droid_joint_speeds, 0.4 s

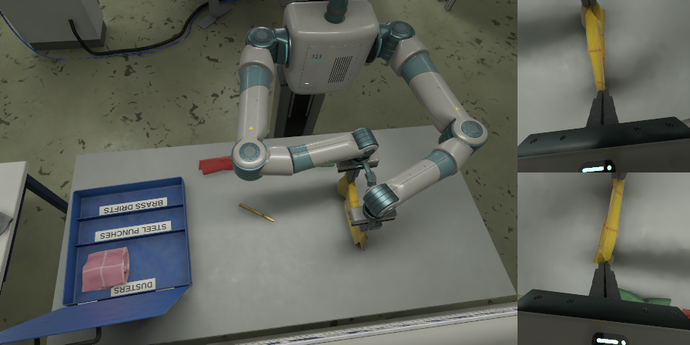R joints 87 15 -88 114 87 -83 99, 477 57 1006, -1 16 -99, 0 -99 -16, 2. L joints 91 14 -93 81 87 -96 -113, 663 57 1006, 1 16 -99, -1 99 16, 2. Torso joints 753. Base. Camera 939 -376 2045, -45 8 -89, 12 99 4

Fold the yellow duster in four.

[0.09, -0.33, -0.04, -0.29, 0.09, -0.13, 0.04, 1.00, -0.02, 0.29, 0.10, 0.18, 0.03, 0.07, -0.11, 1.00, 0.021, 0.000, 0.000, 0.000]
